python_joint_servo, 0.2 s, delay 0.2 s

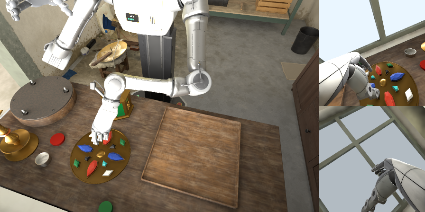R joints 56 21 -28 138 -10 -98 113, 594 -77 590, 73 67 -13, 67 -69 28, 104, tips 9 -10 133, 25 112 135, 7 113 135, -11 113 131. L joints 47 24 -55 102 19 -81 80, 674 -3 128, 4 -23 -97, -100 -8 -2, 38, tips 13 -14 134, 16 -88 135, 7 -47 79, -11 -43 71. Torso joints 717. Base. Camera 995 356 806, -60 -19 -77, -28 96 -2
right.servo_j([0.970, 0.372, -0.482, 2.410, -0.166, -1.706, 1.964])
right.gripper.move(0.104)
right.move_thumb(0.009, -0.010, 0.133)
right.move_index(0.025, 0.112, 0.135)
right.move_middle(0.007, 0.113, 0.135)
right.move_ring(-0.011, 0.113, 0.131)
left.servo_j([0.823, 0.420, -0.959, 1.781, 0.335, -1.422, 1.388])
left.gripper.move(0.038)
left.move_thumb(0.013, -0.014, 0.134)
left.move_index(0.016, -0.088, 0.135)
left.move_middle(0.007, -0.047, 0.079)
left.move_ring(-0.011, -0.043, 0.071)
torso.move(0.717)
base.move(0.000, 0.000, 0.000)

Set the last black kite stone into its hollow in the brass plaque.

right.servo_j([0.970, 0.372, -0.482, 2.409, -0.167, -1.705, 1.964])
left.servo_j([0.760, 0.523, -0.903, 2.021, 0.371, -1.554, 1.390])
left.gripper.move(0.039)
left.move_thumb(0.012, -0.013, 0.134)
left.move_index(0.016, -0.089, 0.135)
left.move_middle(0.007, -0.047, 0.080)
